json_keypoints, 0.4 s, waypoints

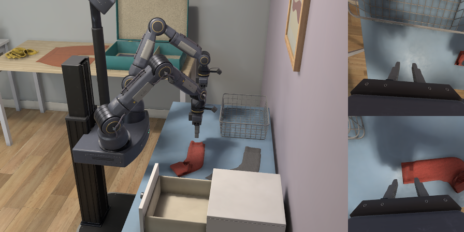R 439 71 851, 0 -9 -100, 5 -99 9, 46. L 436 360 942, 0 -1 -100, 5 -100 1, 33. Base. Camera 649 -1666 1892, -17 87 -47, 98 18 -1
{"right": {"points": [438.1, 81.8, 970.9, 437.0, 103.7, 848.5, 440.3, 38.4, 854.4]}, "left": {"points": [435.8, 361.2, 1061.8, 437.3, 334.3, 941.9, 434.5, 386.7, 941.7]}, "base": [0.0, 0.0, 0.000]}

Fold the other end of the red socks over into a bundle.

{"right": {"points": [437.6, 79.7, 915.1, 436.5, 101.6, 792.7, 439.9, 36.3, 798.6]}, "left": {"points": [435.3, 359.9, 1060.9, 436.8, 333.1, 941.1, 433.9, 385.5, 940.8]}, "base": [0.1, 0.0, 0.000]}
